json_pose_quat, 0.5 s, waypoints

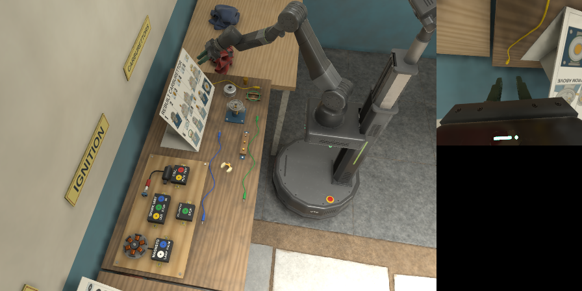R 772 -159 115, 74 24 -63, -30 95 0, 30. Base. Camera 400 1185 1420, 12 -53 -84, -98 -17 -3
{"arm": {"position": [0.772, -0.159, 0.115], "rotation": [0.422, -0.138, 0.893, 0.067], "gripper": 0.030}, "base": [0.000, 0.000, 0.000]}

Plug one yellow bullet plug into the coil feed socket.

{"arm": {"position": [0.853, -0.138, 0.061], "rotation": [0.425, -0.145, 0.891, 0.067]}}
